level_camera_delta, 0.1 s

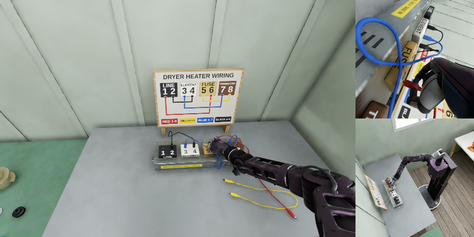R 191 616 507, 16 42 89, -98 -6 21, 2, tips 13 28 90, 15 47 92, 6 38 52, -9 36 47, -18 35 43. Base. Head -3 42. Camera 1537, 0 67 74, 100 0 0

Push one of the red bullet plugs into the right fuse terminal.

R501510499499500503498t503517491i504483488m500500500r500499500l501499501
